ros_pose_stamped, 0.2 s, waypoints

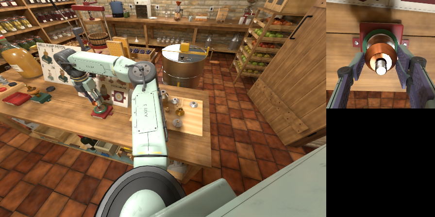R 814 164 109, 1 -1 -100, -57 -82 0, 51. Base. Head -22 48. Camera 229 -30 557, 62 -25 -74, -38 -93 0
pose: {position: {x: 0.8137, y: 0.1644, z: 0.1090}, orientation: {x: 0.955, y: -0.298, z: 0.005, w: 0.002}}
gripper: {position: 0.0512}
base: {forward: 0.0000, left: 0.0000, turn_left: 0.000}
head: {pan: -0.389, tilt: 0.838}

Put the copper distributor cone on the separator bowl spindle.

pose: {position: {x: 0.8137, y: 0.1645, z: 0.0810}, orientation: {x: 0.955, y: -0.298, z: 0.005, w: 0.002}}
gripper: {position: 0.0455}
head: {pan: -0.387, tilt: 0.838}
